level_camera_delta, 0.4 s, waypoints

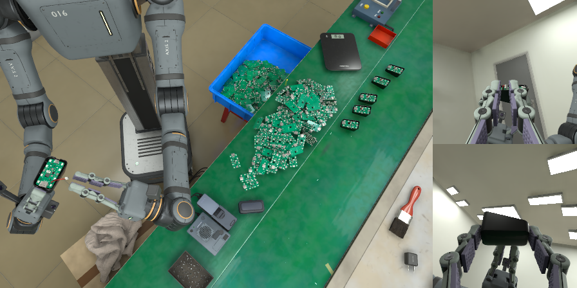R -350 604 165, 59 -76 27, -11 -41 -90, 66. L -274 591 154, -82 -53 20, 14 15 98, 11. Camera 1135, 1 93 38, 100 -1 0

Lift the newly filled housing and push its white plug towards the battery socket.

R520474484505514482491 L500466484510501520500
